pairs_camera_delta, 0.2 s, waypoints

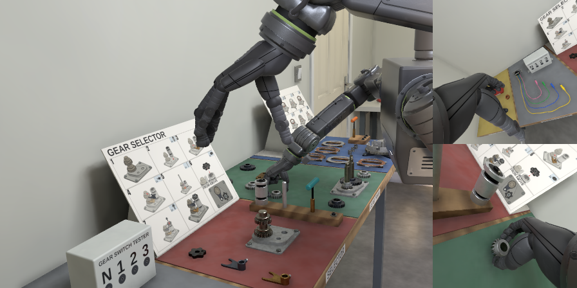R 196 161 1371, 6 97 24, -100 3 9, 37, tips 13 15 105, 20 64 106, 5 64 105, -8 33 55, -18 32 50. L 36 -9 514, 6 97 24, 97 1 -26, 81, tips 13 10 103, 18 -89 104, 3 -90 105, -11 -90 102, -24 -88 86. Base. Camera 514, -6 -97 -24

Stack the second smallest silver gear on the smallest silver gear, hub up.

R: position x=-1 y=+3 z=+1 grip=-17 thumb thumb_x=+0 thumb_y=+6 thumb_z=-1 index index_x=+0 index_y=-2 index_z=-1 middle middle_x=+0 middle_y=-1 middle_z=-1 ring ring_x=-1 ring_y=+0 ring_z=-1 little little_x=+0 little_y=+1 little_z=+0 | L: position x=+0 y=+0 z=+0 rotation rx=+0.0 ry=+0.0 rz=+0.1 | base forward=+0 left=+0 turn_left=+0.0
